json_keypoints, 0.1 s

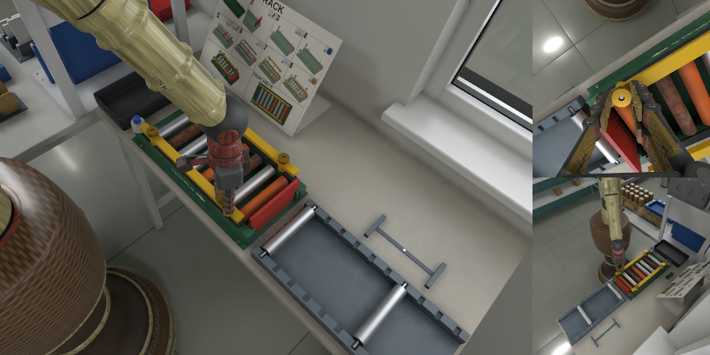R 396 -327 913, -1 1 -100, 65 76 0, 26. Camera 59 -618 1694, 48 27 -84, 57 -82 6
{"arm": {"points": [397.2, -327.8, 1033.1, 381.3, -344.6, 913.1, 411.3, -309.2, 913.1]}}

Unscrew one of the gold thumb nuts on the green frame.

{"arm": {"points": [397.7, -328.9, 1035.3, 394.1, -343.4, 915.2, 400.6, -312.4, 915.4]}}
